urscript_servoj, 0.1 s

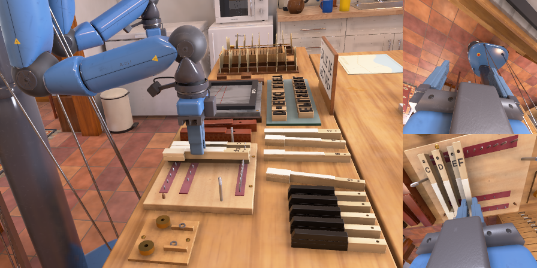R joints 14 -13 116 0 -103 6, 347 -284 944, 0 0 -100, -35 -94 0, 12. L joints 21 -17 131 0 -114 -21, 300 300 1010, 0 0 -100, 0 -100 0, 94. Torso joints 830. Base. Camera 267 -950 1294, 12 89 -43, 98 -17 -9
servoj([0.2492, -0.2188, 2.0173, -0.0027, -1.7974, 0.1082]) # right
rq_move(222) # right
servoj([0.3681, -0.2935, 2.2885, 0.0028, -1.9942, -0.3693]) # left
rq_move(0) # left
set_torso([0.830])
set_base([0.000, 0.000, 0.0000])

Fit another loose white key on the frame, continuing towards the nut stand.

servoj([0.2494, -0.2210, 1.9927, -0.0024, -1.7699, 0.1084]) # right
rq_move(233) # right
